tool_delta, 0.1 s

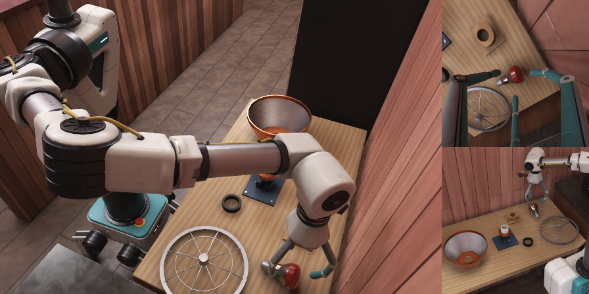R 167 709 330, 0 100 0, -1 0 -100, 76, tips 0 -44 200, 38 22 199, -38 22 199. Camera 793, 0 71 70, 100 0 0

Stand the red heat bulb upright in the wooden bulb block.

R496500518500500499500t500499500i500500500m499500500
